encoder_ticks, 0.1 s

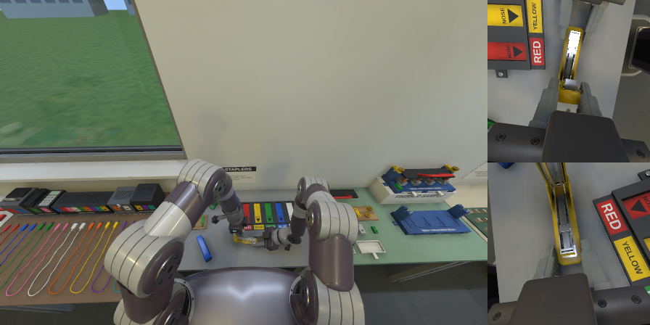R joints 11 58 47 89 -77 -49 -21, 331 -73 20, 13 72 -68, 99 -16 1, 33. L joints -28 23 49 94 35 14 -105, 343 3 123, -2 -14 -99, -99 16 0, 29. Torso joints 792. Base. Camera 24 -4 891, 71 -2 -70, -3 -100 0
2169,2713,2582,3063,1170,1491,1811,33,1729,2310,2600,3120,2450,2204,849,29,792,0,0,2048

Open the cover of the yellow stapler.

2166,2711,2583,3064,1173,1496,1809,0,1795,2328,2554,3180,2330,2174,898,26,791,0,0,2048
